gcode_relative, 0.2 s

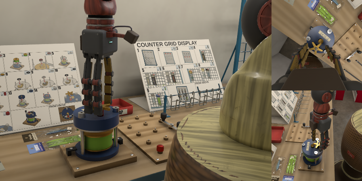R 405 -99 167, 0 0 -100, 3 -100 0, 68. Camera 84 472 385, 36 -89 -28, -93 -38 2

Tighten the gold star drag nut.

G91 G1 X0.8 Y0.2 Z-0.3 A0.0 B0.1 C23.2 S67.8
